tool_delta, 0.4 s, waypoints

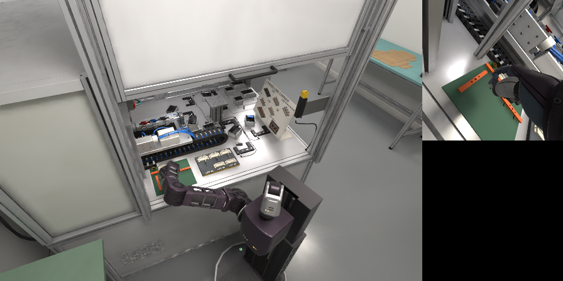R -277 1158 881, 1 100 -2, -61 2 79, 0, tips 27 65 79, 24 92 102, 5 33 54, -8 32 50, -18 32 46. Base. Camera 1252, 0 69 72, 100 0 0

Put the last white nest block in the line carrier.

R447596548501500535500t500500500i500500500m500500500r500500500l500500501 B500500500
